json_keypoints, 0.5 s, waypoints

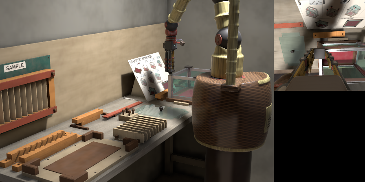R 476 -381 1074, 1 1 -100, -10 -100 -1, 43. Base. Camera -379 1958 1556, 41 -88 -25, -91 -42 -1
{"arm": {"points": [475.2, -381.6, 1194.4, 479.0, -349.5, 1074.7, 472.8, -411.8, 1074.2]}, "base": [0.0, 0.0, 0.000]}

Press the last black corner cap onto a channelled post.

{"arm": {"points": [475.5, -385.2, 1192.7, 478.8, -358.6, 1072.8, 473.6, -411.9, 1072.7]}, "base": [0.0, -0.1, 0.000]}
